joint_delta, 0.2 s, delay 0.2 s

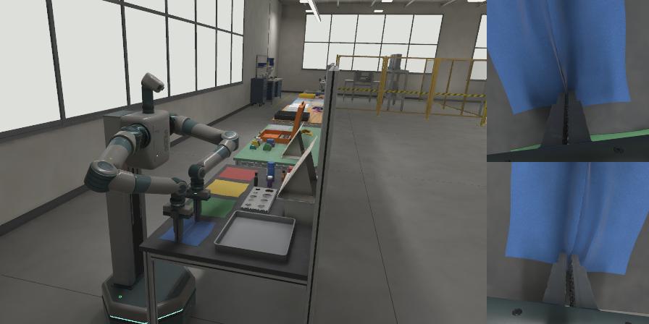R joints 73 77 -100 131 -111 73 -30, 393 -400 17, 0 0 -100, 100 -5 0, 6. L joints 83 -10 -108 98 -100 74 17, 405 -182 17, 0 0 -100, -100 5 0, 3. Torso joints 735. Base. Camera 990 -1729 832, -21 93 -29, 97 23 3

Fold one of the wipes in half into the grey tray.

R537517533528548550502494 L534507535518540524497499 B500500500
